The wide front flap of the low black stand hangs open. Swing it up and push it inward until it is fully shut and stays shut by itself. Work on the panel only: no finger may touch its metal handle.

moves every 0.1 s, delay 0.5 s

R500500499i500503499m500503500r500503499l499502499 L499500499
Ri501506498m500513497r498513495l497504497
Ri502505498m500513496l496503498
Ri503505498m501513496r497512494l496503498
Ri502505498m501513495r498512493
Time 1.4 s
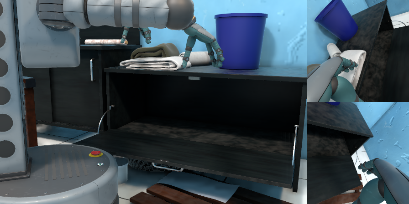C512 R540521508500600500595500532096t515488623i521606624m504606625r487607622l472604602e513486433 L482502590500600500405500468096t515512623i521394624m504394625r487393622l472396602e401487590

Ri501505497m500513494r498512493
Ri500505497m500513493r499512492l498504497
Ri500505497m500512492r499511491
Rm500510494r499511491l499504497
Rm500507495r499508492l499504497
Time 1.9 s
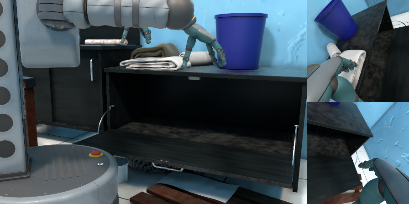C512 R540522508500600500595500532096t515488623i524612622m505623621r485623615l468606601e513486433 L482502590500600500405500468096t515512623i521394624m504394625r487393622l472396602e401487590

Ri501505497m500505497r499506495
Ri501505497m500504497r500504496l499504497
hold
Ri500505497m500503498r500501499l499504497
Ri500505497l499503497
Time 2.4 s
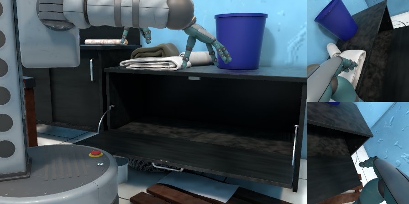C512 R540522508500600500595500532096t515488623i524614621m504641611r483641601l467609599e513486433 L482502590500600500405500468096t515512623i521394624m504394625r487393622l472396602e401487590

R499499499i500505497m500502499l499503497
Ri501505497m500502499l499503497
R499499499i501505497m500502499
Ri501505497m500503498
Ri500505497m500503498l499503497
Ri500505497m500503497l499503497
R499502498i500505497m500503497
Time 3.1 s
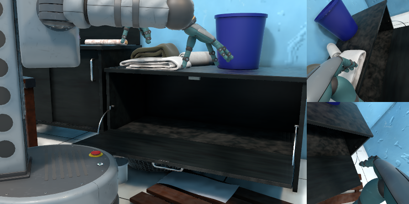C512 R540521508500600500595500532096t515487623i524616620m504648606r482645598l465614595e513486433 L482502590500600500405500468096t515512623i521394624m504394625r487393622l472396602e401487590

R494512493500498500500i500505497l499503497
R490524487500497500500i501505497l499503497
R486534482500495500500i501505497l499503497 L499499499
R484540479500493500500i501505497l499503497
R484543476500491501500i500505497l499503497
R485543476500490501500i500505496l499503497
R486543476500489501500i500505496l499503497
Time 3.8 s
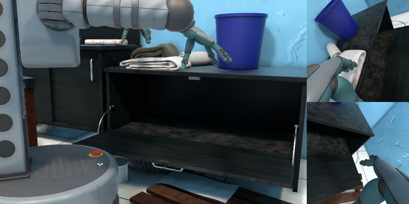C512 R538525506500600499594500534096t515488623i524619618m504653602r482645598l465615594e513487431 L482502590500600500405500468096t515512623i521394624m504394625r487393622l472396602e401487590

R487543476500489501500l499503497
R488543476500489501500i501505496l499503497
R490544477500488501500l499503496
R492545478500488500500l499503496
R493546479500488500500i500505496
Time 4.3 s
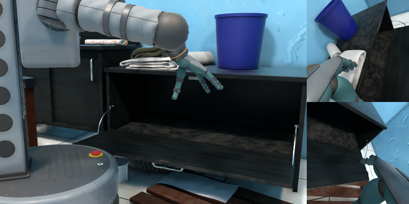C512 R530548494500600499588501548096t515488623i525625614m504653602r482645598l464618592e508498416 L482502590500600500405500468096t515512623i521394624m504394625r487393622l472396602e401487590

R494547480500488501500
R497547482500489501500
R499548486501490500500i500505496
R500549490501491500500
R501550494500493500500i501505496
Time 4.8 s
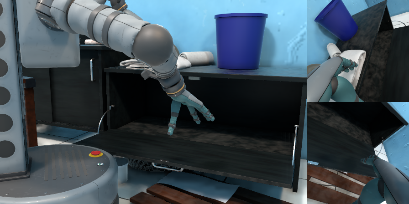C512 R524572481499600499574502567096t515488623i525627613m504653602r482645598l463620589e500505402 L482502590500600500405500468096t515512623i521394624m504394625r487393622l472396602e401487590

R502548499500496500500i501504496
R504545506i501504496
R506541512i500504496
R508534517l499503496
R509528519
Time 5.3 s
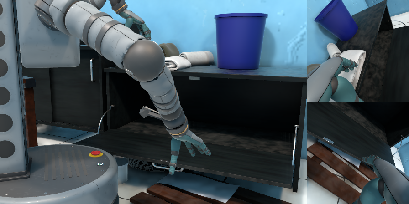C512 R523600474497600498560503580096t515488623i525632609m504653602r482645598l463620589e495512401 L482502590500600500405500468096t515512623i521394624m504394625r487393622l472396602e401487590

R510523520i501504496
R510519520i501504496
R509516518i501504496
R509511514i500504496l499503496
R507504508i500504496
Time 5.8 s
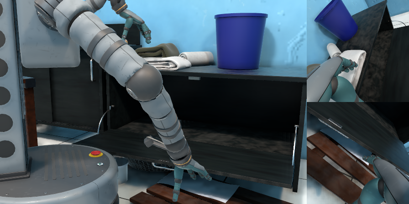C512 R526623479497600498558504582096t515488623i525635607m504653602r482645598l463621588e495525417 L482502590500600500405500468096t515512623i521394624m504394625r487393622l472396602e401487590

R503500503i500504495
R500500500500500499500i501504495l499503496
Ri501504495
Ri501504495l499503496
R499498498l498503496
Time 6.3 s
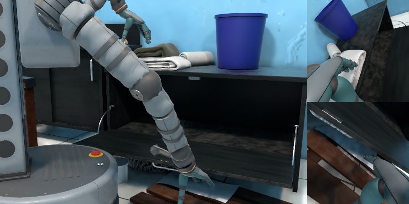C512 R531632489497600498558503582096t515488623i526638603m504653602r482645598l463622587e495529439 L482502590500600500405500468096t515512623i521394624m504394625r487393622l472396602e401487590

R498492497i500504495
R498484497
R498475499l500500499
R500465502502500499500i500504495m500503496l500499501
R503456506503500497500m501507492l501499502
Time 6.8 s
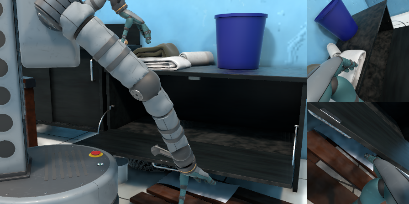C512 R531632489498600498558503582096t515488623i527641600m504653602r482645598l462624585e495530441 L482502590500600500405500468096t515512623i521394624m504394625r487393622l472396602e401486590

R504451508504500497500m501509489l501498503e504486470
R505448513505500496500i501502497m502509488l501498502e504485477
R506449516505500496500i501503495m502508489
R508451520506501495500i501502497m502508489
R509453523506501495500i500501498m502506492
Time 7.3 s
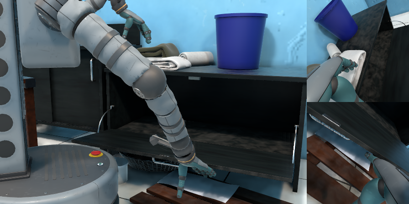C512 R530619487498600497559504581096t515488623i527645595m504650606r482645598l461625583e498524424 L482502590500600500405500468096t515512623i521394624m504394625r487393622l472396602e401487590

R510455527506500495500i500501499m501504495
R512458530506500494500m501502498
R513461532506501494500m500500501
R514464535506501494500i500501499m500499501
R516467538505501494500i500503495m500501498
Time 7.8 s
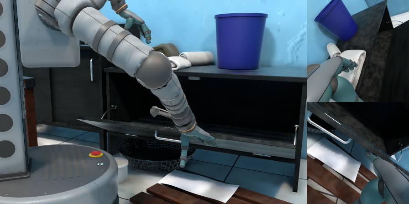C512 R534594495504600504561495579096t515488623i527646593m505656599r482645598l462623585e501517416 L482502590500600500405500468096t515512623i521394624m504394625r487393622l472396602e401487590

R517471539505501494500i500503495m500504495
R517475540505501495500i500503495m500504495
R517477541504500495500i501502496m501504494
R517481540504500496500i501500500
R516485537503501496500i502499502m502505493
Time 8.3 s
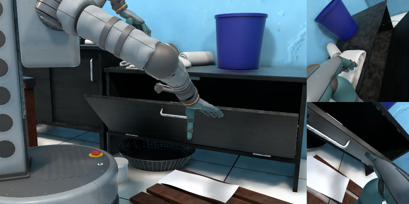C512 R542575512514599511562483577096t515488623i527643597m504651605r482645598l462623585e505513425 L482502590500600500405500468096t515512623i521394624m504394625r487393622l472396602e401487590

R515489532502501497500i501497505m503507492
R513491528502500498500i500498503m503504496
R511494523502500498500i499499501m502500501
R509496518m500497504
R507498515m499496505
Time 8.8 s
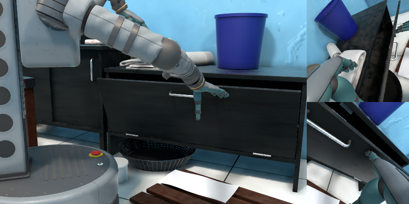C512 R551566531520597516562475575096t515488623i527645594m504651603r482645598l462623585e507511441 L482502590500600500405500468096t515512623i521394624m504394625r487393622l472396602e401487590

R506499513m497496505
R505499510m497498503
R504498507m499501499
Rm500502497
R500499500m501502497
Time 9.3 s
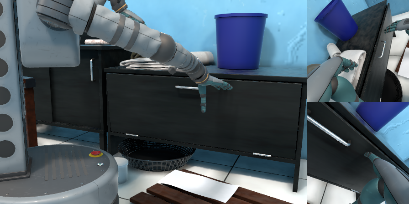C512 R558562546522596517561472574096t515488623i527643597m506653602r482645598l462623585e504507461 L482502590500600500405500468096t515512623i521394624m504394625r487393622l472396602e401487590

hold
hold
hold
hold
hold
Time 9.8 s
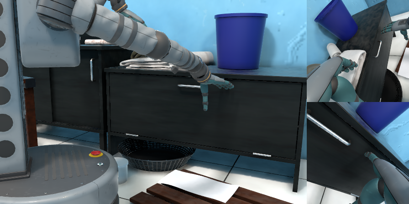C512 R560562550523596518561472574096t515488623i527643597m504652603r482645598l462623585e501505468 L482502590500600500405500468096t515512623i521394624m504394625r487393622l472396602e401487590

R498499498
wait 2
R498499498t500502501i499498503m500496504r501496504l501499502
R492497492t500500501i495474522m500456522r505469522l510480518
R485495483i494462527m500457522
R479493475i495467522m500471514l508485513
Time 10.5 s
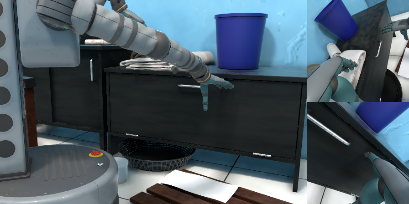C512 R560562550523596518561472574096t515488623i527643597m504653602r482645598l462623585e501505467 L482502590500600500405500468096t515512623i521394624m504394625r487393622l472396602e401487590

R475491471i498483509m500487504r501485506l503496503
R472490467m500494501l501499500
R468490463
R472491468
R485495484l500499501
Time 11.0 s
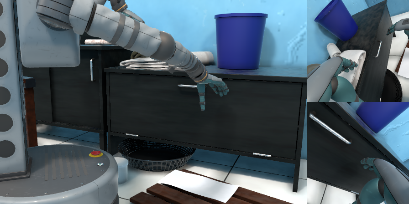C512 R556561545523596518561472574096t515488623i522616620m504614623r487618618l470606601e505506460 L482502590500600500405500468096t515512623i521394624m504394625r487393622l472396602e401487590

R496499496
hold
Rl500501500
hold
hold
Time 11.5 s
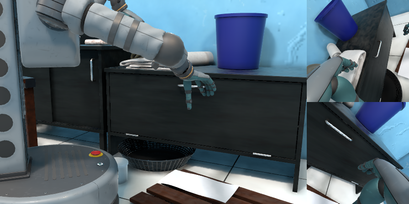C512 R541555528524595518561471574096t515488623i521605625m504607625r487607622l472604602e509508435 L482502590500600500405500468096t515512623i521394624m504394625r487393622l472396602e401487590

R501500500
hold
hold
hold
hold
hold
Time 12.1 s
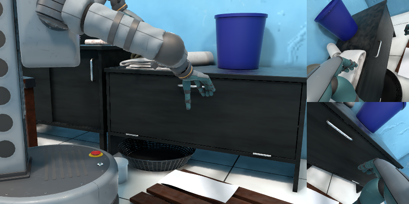C512 R541556528523596518561472574096t515488623i521605625m504607625r487607622l472603603e509508435 L482502590500600500405500468096t515512623i521394624m504394625r487393622l472396602e401487590

hold
hold
hold
hold
hold
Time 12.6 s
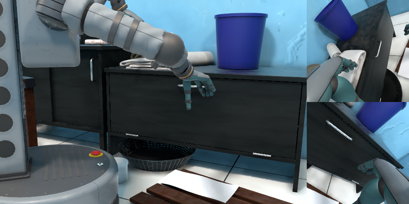C512 R541556528523596518561472574096t515488623i521605625m504607625r487607622l472603603e509508435 L482502590500600500405500468096t515512623i521394624m504394625r487393622l472396602e401487590

hold
hold
hold
hold
hold
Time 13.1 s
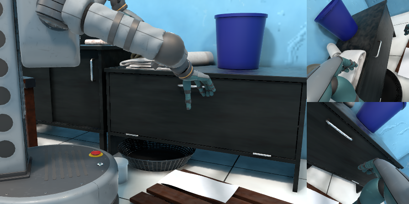C512 R541556528523596518561472574096t515488623i521605625m504607625r487607622l472603603e509508435 L482502590500600500405500468096t515512623i521394624m504394625r487393622l472396602e401487590

done
